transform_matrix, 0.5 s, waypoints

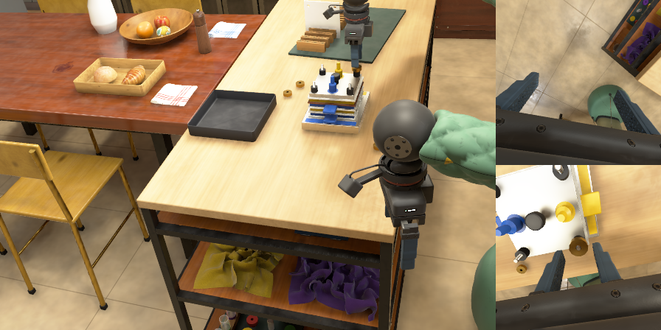R 632 -258 166, 0 0 -100, -33 -95 0, 42. L 692 559 261, 0 0 -100, 0 -100 0, 110. Base. Camera 859 1207 927, 8 -80 -60, -99 0 -13
right matrix: 0.946 -0.325 0.001 0.632 -0.325 -0.946 -0.003 -0.258 0.002 0.003 -1.000 0.166; gripper: 0.042
left matrix: 1.000 0.001 -0.001 0.692 0.001 -1.000 -0.001 0.559 -0.001 0.001 -1.000 0.261; gripper: 0.110
base: 0.000 0.000 0.000

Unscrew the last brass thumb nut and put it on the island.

right matrix: 0.946 -0.325 0.001 0.632 -0.325 -0.946 -0.003 -0.258 0.002 0.003 -1.000 0.145
left matrix: 1.000 0.001 0.000 0.692 0.001 -1.000 0.000 0.559 0.000 0.000 -1.000 0.261
base: 0.000 0.000 -0.001
